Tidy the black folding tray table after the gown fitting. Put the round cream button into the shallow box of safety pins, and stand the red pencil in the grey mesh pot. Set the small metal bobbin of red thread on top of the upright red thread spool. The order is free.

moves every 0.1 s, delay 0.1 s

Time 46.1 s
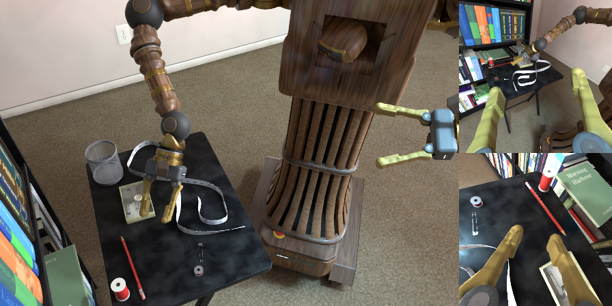C546 R457683373477566429405500530040e447606476 L567623385405523522511461591100e610544413

R551499450490497502500
R547502455491498502500
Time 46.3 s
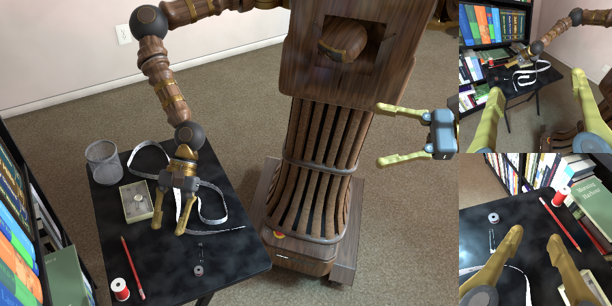C546 R465683365478562425404500528040e450610468 L567623385405523522511461591100e610544413

R541505460492498502500
R533508469
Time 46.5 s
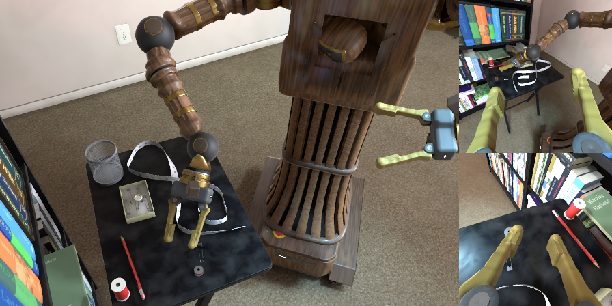C546 R473683357478558422404500527040e455613462 L567623385405523522511461591100e610544413

R524509478497499501500
R515506488
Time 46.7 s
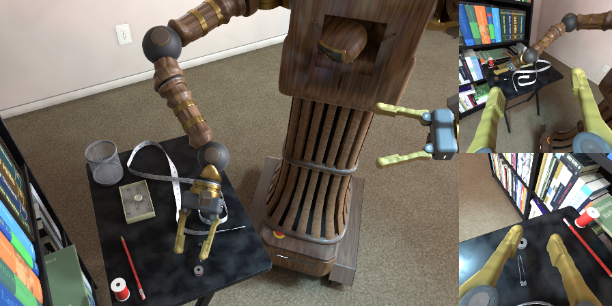C546 R477685352478556420404500527040e459616457 L567623385405523522511461591100e610544413

hold
hold
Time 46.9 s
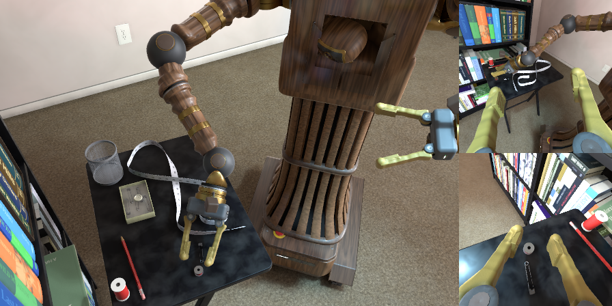C546 R479686351478556420404500527040e460617456 L567623385405523522512461591100e610544413

hold
hold
hold
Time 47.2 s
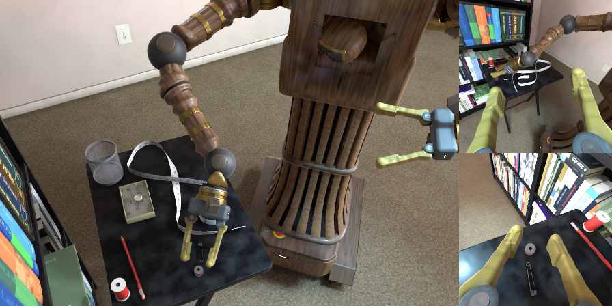C546 R479686351478556420404500526040e460617456 L567623385405523522512461591100e610544413

hold
R499499502
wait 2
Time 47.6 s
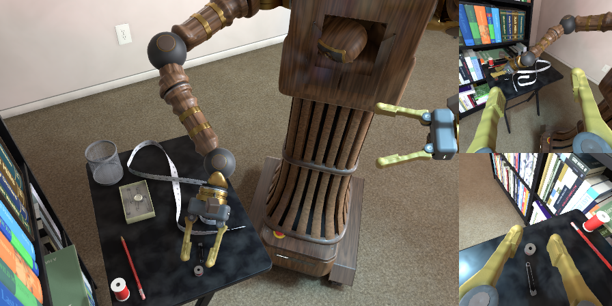C546 R479686351478556420404500526040e460617456 L567623385405523522512461591100e610544413

hold
R500506500502500500496
